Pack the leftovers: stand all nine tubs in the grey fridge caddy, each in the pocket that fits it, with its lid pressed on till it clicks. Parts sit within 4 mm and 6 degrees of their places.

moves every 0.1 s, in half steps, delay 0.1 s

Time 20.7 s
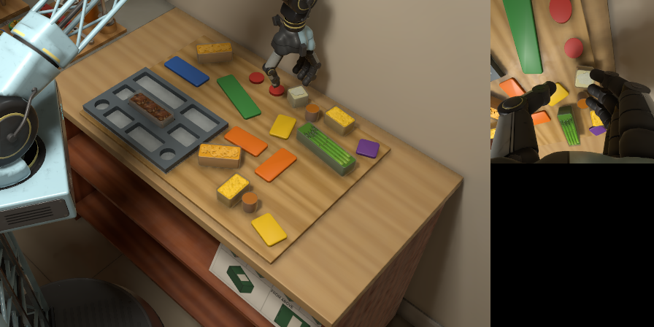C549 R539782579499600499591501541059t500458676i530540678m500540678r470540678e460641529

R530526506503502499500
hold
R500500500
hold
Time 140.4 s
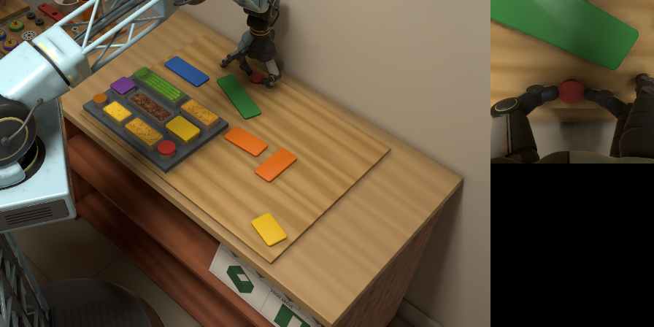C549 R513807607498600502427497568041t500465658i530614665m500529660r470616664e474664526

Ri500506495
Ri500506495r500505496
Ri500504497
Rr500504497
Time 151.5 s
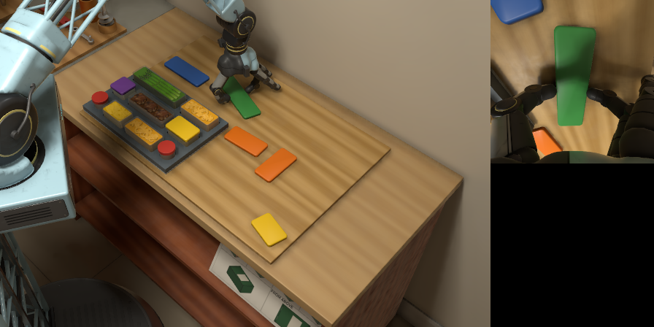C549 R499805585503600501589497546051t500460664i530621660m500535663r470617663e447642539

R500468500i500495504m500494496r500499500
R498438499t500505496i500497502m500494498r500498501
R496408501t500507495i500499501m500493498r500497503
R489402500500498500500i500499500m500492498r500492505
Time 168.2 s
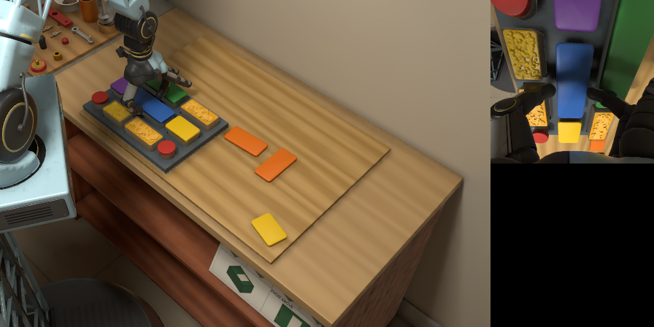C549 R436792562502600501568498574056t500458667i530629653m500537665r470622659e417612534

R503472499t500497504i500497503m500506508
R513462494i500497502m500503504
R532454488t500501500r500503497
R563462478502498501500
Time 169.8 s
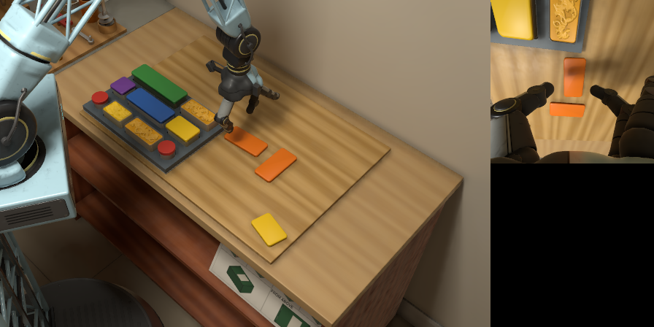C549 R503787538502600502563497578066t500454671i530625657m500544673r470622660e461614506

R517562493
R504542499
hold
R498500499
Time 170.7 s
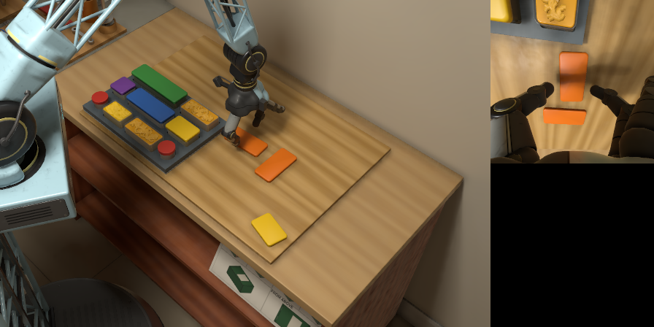C549 R505796538503600502563497578066t500454671i530625657m500544673r470622660e465621508

R499530504
R499534504
R499524502
R500516500502500501500
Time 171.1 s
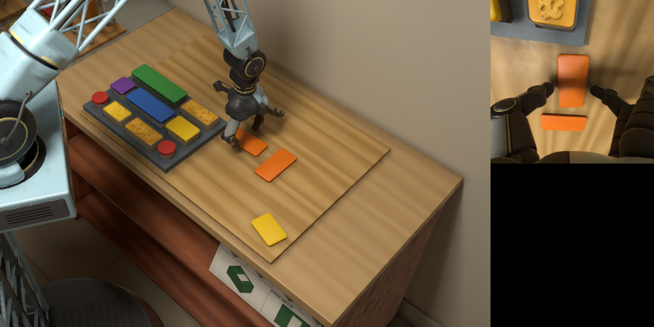C549 R505801538502600502563497578066t500454671i530625657m500544673r470622660e467625510

R500514500
hold
hold
R500502500500500500500
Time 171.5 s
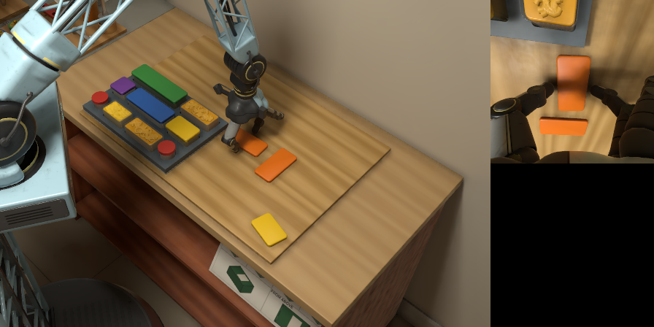C549 R505803538502600503563497578066t500454671i530625657m500544673r470622660e469626510

hold
Rt500500501
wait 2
R500508500t500504495m500496495r500503497
R500516500t500507489m500493490
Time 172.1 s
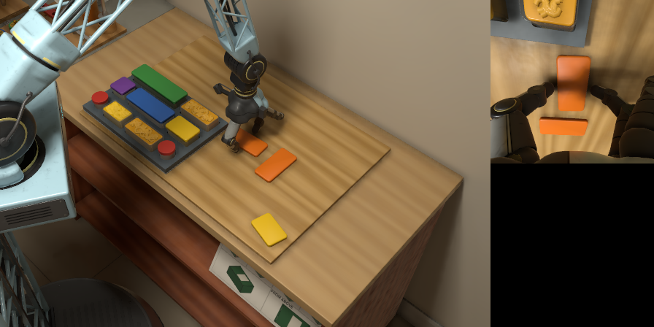C549 R505803538502600502563497578066t500455671i530625657m500544673r470622660e469627510

R500522500t500511487m500490488
R500522500t500510491m500490492
R502514501t500506498m500501501
Rt500501507i500498502m500497502r500502498
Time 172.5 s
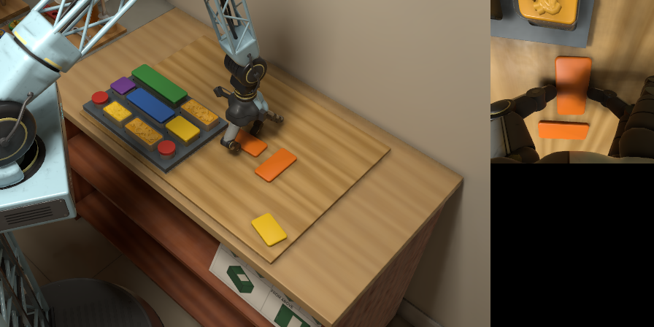C549 R505806538502600502563498578050t500462659i530625657m500536662r470621660e470629511

Rt500497509i500495504m500495501r500499500
Ri500494505r500498501
Rt500500505i500495505m500493497r500499501
Rt500503499i500493505m500493494r500501499
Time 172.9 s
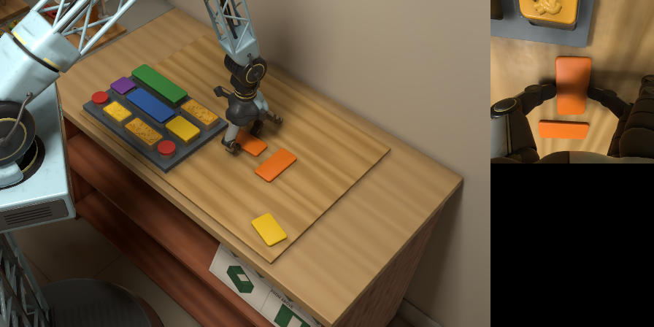C549 R505805538501600502563498578052t500460664i530620661m500535664r470615665e469629511

hold
Rt500501499i500502498r500502498
Rt500501501i500503498m500495498r500504497
Ri500503498r500506495
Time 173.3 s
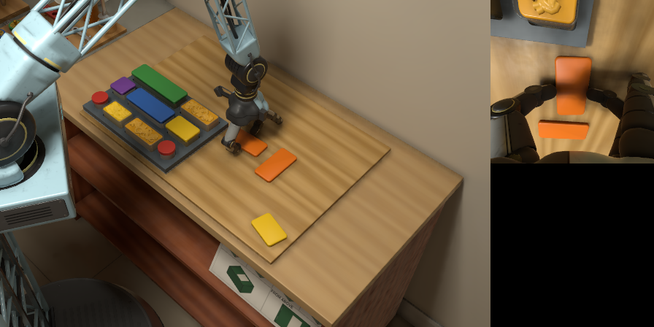C549 R505806538501600501563498578051t500460662i530612667m500534660r470617663e470629511

R500510500i500502498m500496499
Ri500502498
Rt500501501
Ri500503498r500502498
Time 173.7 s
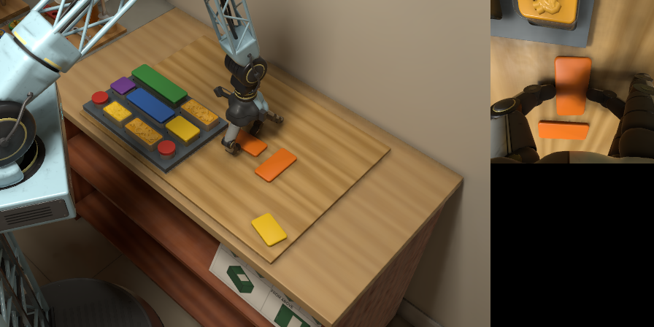C549 R505806538501600502563498578051t500460662i530612668m500534660r470620661e470629511

Ri500503498
Rm500497500
Ri500502498r500502498
Rt500501501i500502498
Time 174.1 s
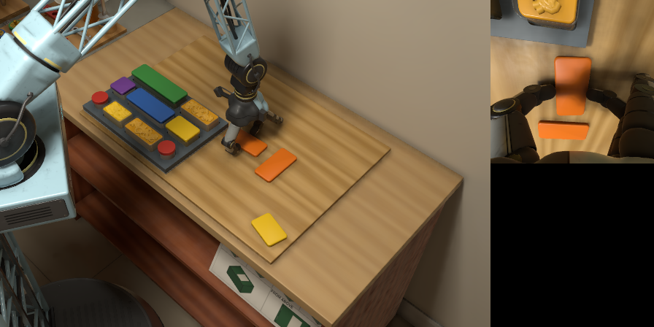C549 R505806538501600502563498578051t500460662i530614666m500534660r470618663e470629511

Rr500502498
Ri500503498r500502498
R500508500i500503498
R500500500t500500501m500498500r500503498
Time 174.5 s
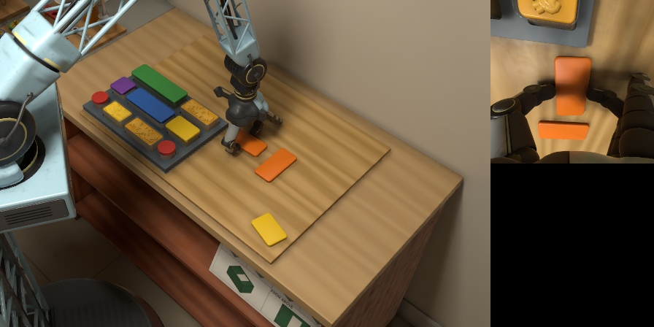C549 R505806538502600502563498578051t500460662i530611668m500534660r470616665e470629511

R500488500i500502498r500503498
R500464500i500502498
R500436500500500500500r500502498
R497414501t500501501i500503498
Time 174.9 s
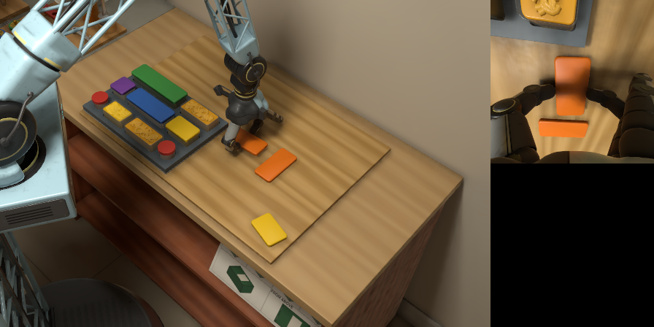C549 R505801538502600502563497578052t500459663i530611668m500534660r470617664e467623509

R491406501i500503498
R473420499r500503498
R449444499497502501500i500502498r500503498
R419472501
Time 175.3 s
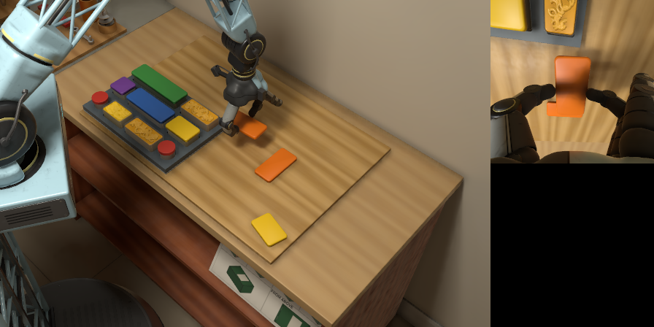C549 R501784538502600502563497578052t500459664i530613667m500534660r470616664e458610505

R393490503497502501500
R375498498499504502500
R369500498499504502500
R367500500497504501500
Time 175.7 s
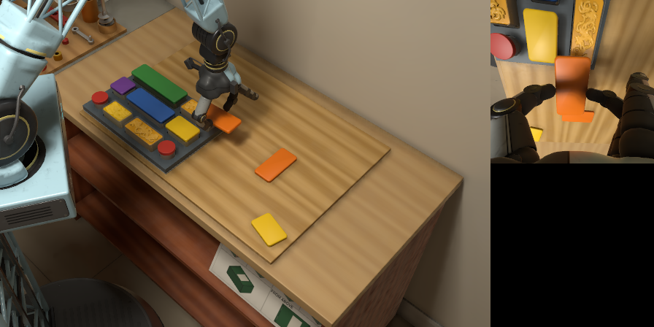C549 R480782538501600502565498576052t500459664i530608670m500534660r470617664e446604509

R364502501497504501500
R364500501499504502500
R368502500499504504500
R384506499
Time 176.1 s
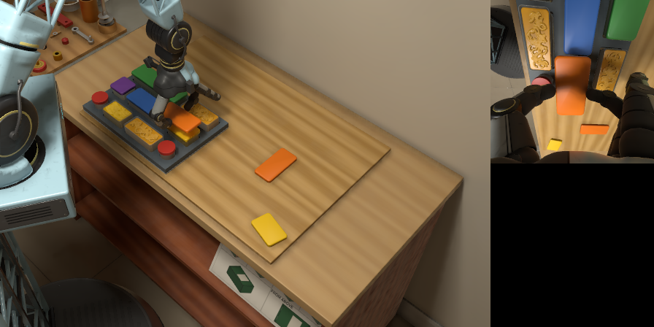C549 R453782538501600501567499574052t500459664i530608670m500534660r470617664e431601516

R400516501
R434532500499502502500
R462542499
R485532499
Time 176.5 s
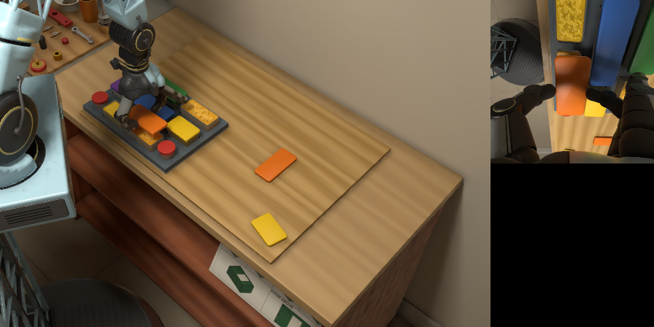C549 R436785538501600500568500573052t500459664i530608670m500534660r470617664e424602521

R496514501
hold
hold
hold
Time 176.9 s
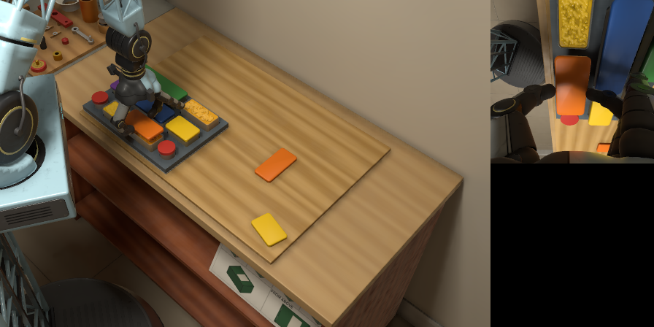C549 R434789538500600500568500573052t500459664i530608670m500534660r470617664e426606524

hold
R503510499497500501500
R503520499494500504500
R502524501
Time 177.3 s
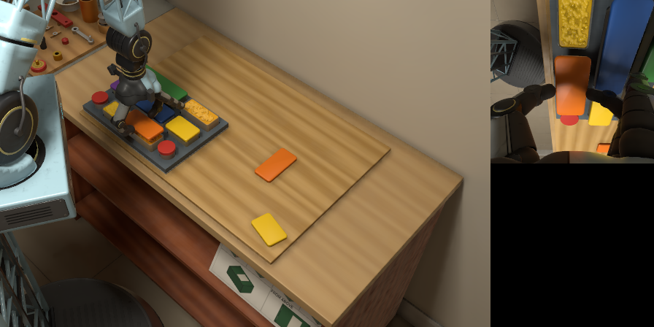C549 R434791538499600499568501573052t500459664i530608670m500534660r470617664e427607525

R502518501
R500512494i500503498r500502498
R501510492t500501500i500503498
R501506490497500501500i500503498
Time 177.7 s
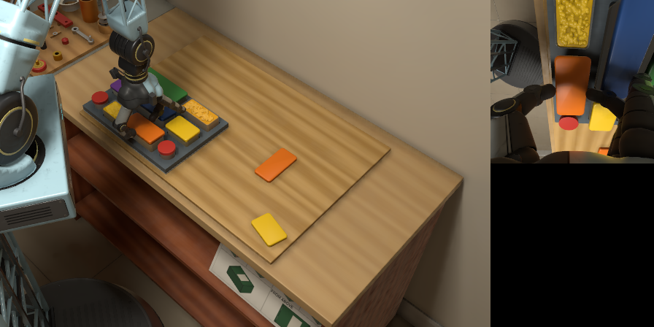C549 R434793538499600499568501573052t500459664i530614666m500534660r470616664e429609526

R502504488i500502498r500503498
R501504490500500500500t500501501i500502498r500503498
R499504496503500499500
R499502497504502499500i500503498r500502498
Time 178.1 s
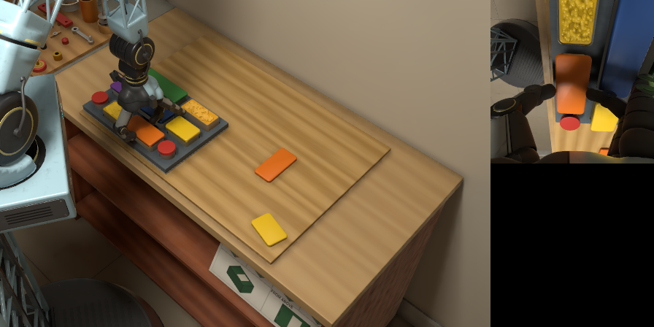C549 R435794537499600499568501574051t500459664i530616665m500534660r470617664e430610526

R498502499504502499500
hold
Rt500501500i500502498
Ri500502498r500503498
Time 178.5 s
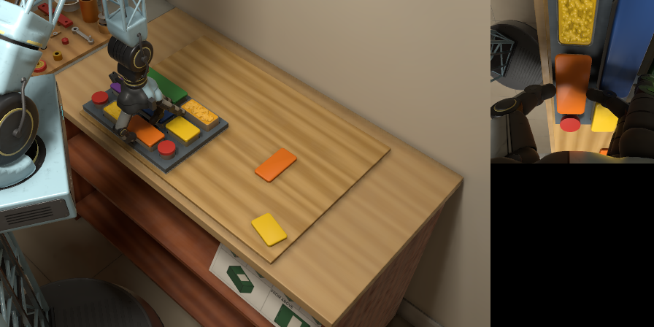C549 R434794537500600502568498573052t500459665i530618663m500534660r470616664e432610525

Ri500502498
Ri500505496
hold
hold
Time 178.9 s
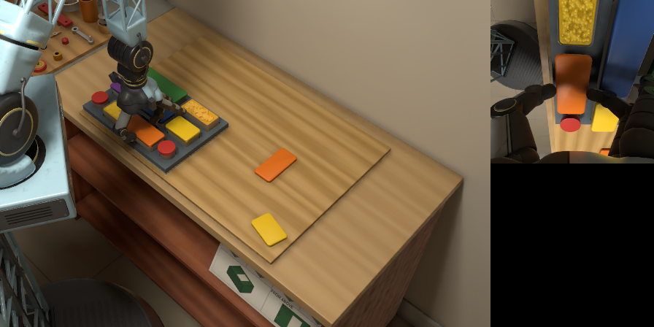C549 R434794537500600502568498573052t500460665i530622659m500534660r470618662e432610525

Rm500499500r500501499
R500498500i500497502m500500501r500499500
R500496500t500499501m500501501
R500494500m500501502
R500490500t500498502i500501500m500502503r500500501
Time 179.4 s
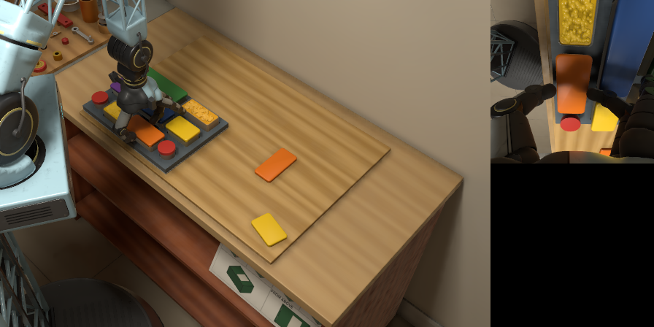C549 R434794537500600502568499573053t500459666i530620660m500535661r470617663e432609525

R500486500t500495506i500502498m500506509r500503498
R501480498t500495507i500503498m500507511r500505496
R503472497t500497504r500505496
R516458484i500502498r500504496
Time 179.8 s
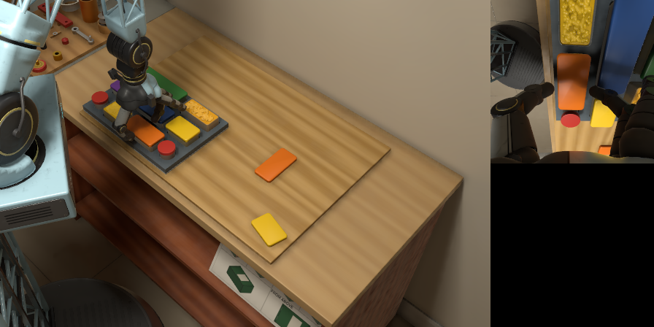C549 R434791536500600502568498573065t500454672i530624658m500542672r470621660e430607523

R537450468500502500500
R564462444500504500500t500501499i500501499
R586482424500506500500r500505496
R599498412500508500500i500503497r500505496
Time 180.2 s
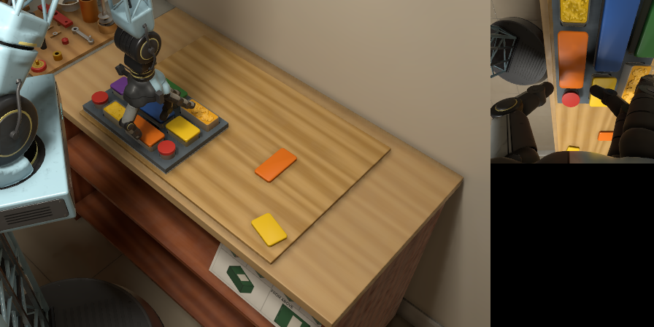C549 R443783529500600502570498572067t500454672i530621660m500543674r470619662e432599513

R605500408498510499500i500504497
R603500407498512499500
R602498409499512497500i500503497e565500430
R604500409501512498500e561502428
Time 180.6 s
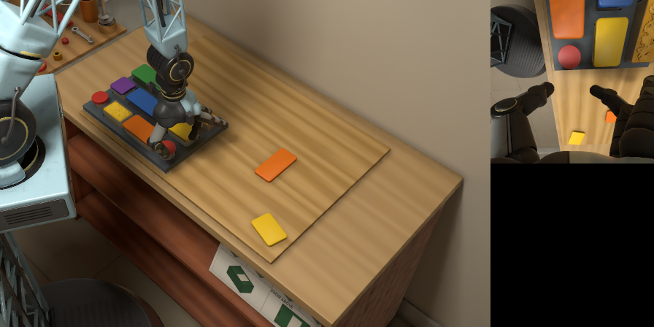C549 R466782508500600502575498566066t500455672i530624657m500543674r470624657e453599495

R605500408501512498500e558504425
R608500404499512497500e558506421
R609500401498512499500e554508419
R605500406499512497500e546510425
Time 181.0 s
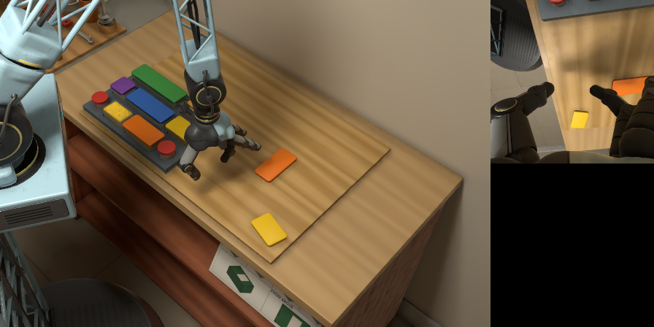C549 R488782490501600502580498560065t500455672i530625657m500543674r470624657e464600479

R605500408499510497500e542512428
R604500409499508497500e539514431
R602500409500508500500e538518435
R587516422500508500500e542528447
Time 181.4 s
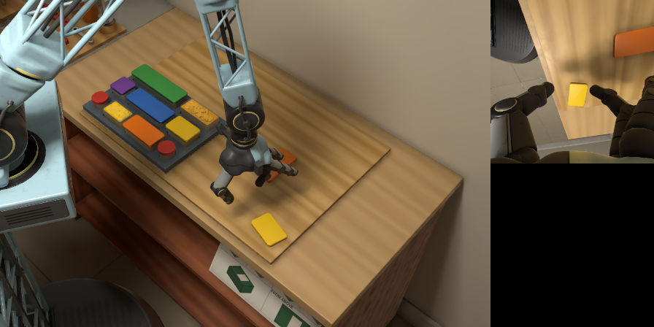C549 R509783471502600502584498554065t500455672i530625657m500543674r470624657e473603464

R568534439499506497500
R543558462
R521568482
R506554494
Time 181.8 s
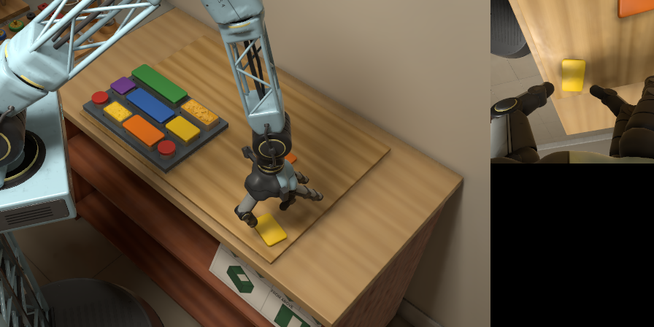C549 R518791462502600501585498552065t500455672i530625657m500543674r470624657e480610458

hold
hold
R497498501
hold
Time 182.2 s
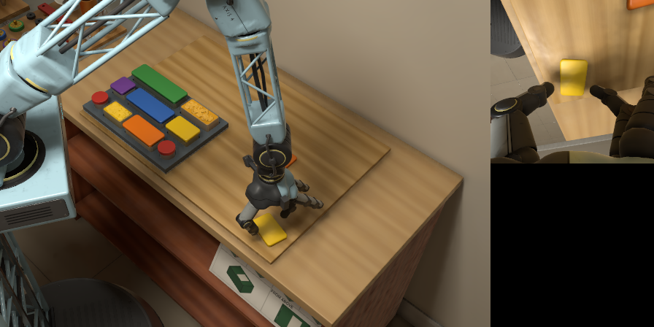C549 R519795462503600501585497552065t500455672i530625657m500543674r470624657e485615458

hold
hold
hold
R501516504
R499530508
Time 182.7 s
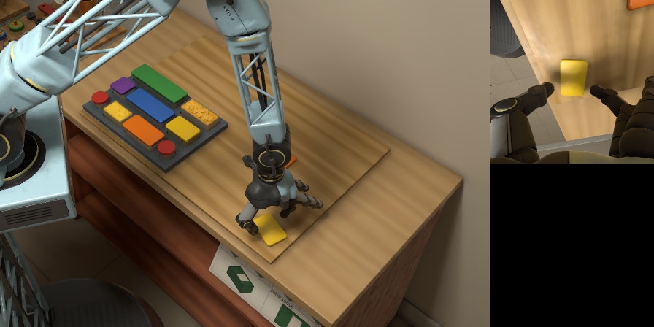C549 R519796462503600501585497552065t500455672i530625657m500543674r470624657e485616458

R500534506
R501524503
R500516500
R500514500
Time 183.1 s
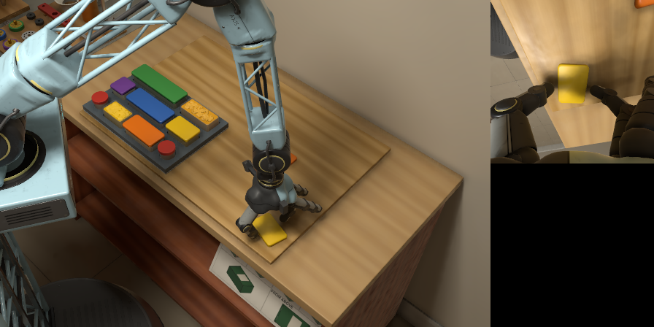C549 R519801463503600501585497552065t500455672i530625657m500543674r470624657e488620459

hold
hold
hold
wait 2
R500508500t500503495m500497495
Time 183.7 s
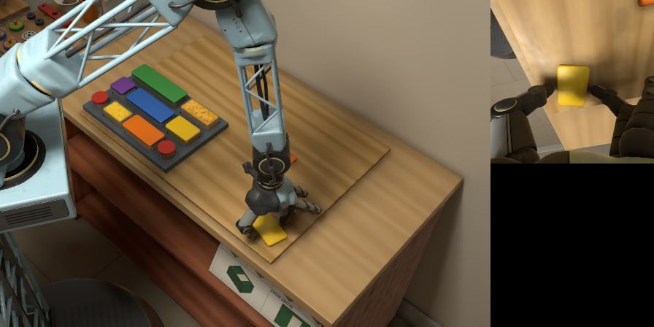C549 R519803463503600501585497552065t500455672i530625657m500543674r470624657e489621459

R500516500t500507489m500493489
R502522501t500510487m500491487
R502522501t500511490m500491491
Rt500507497m500501500
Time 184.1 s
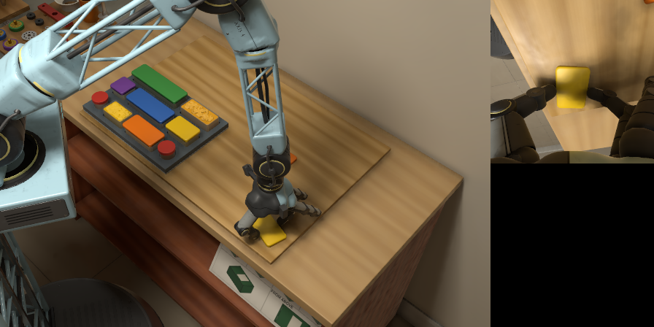C549 R519805463502600501585498552051t500461661i530625657m500535662r470624657e490623459

Rt500502506i500498502m500497502r500499501
R502506501t500497509i500493506m500495501r500497503
Rm500493500r500495504
Ri500493506r500495505
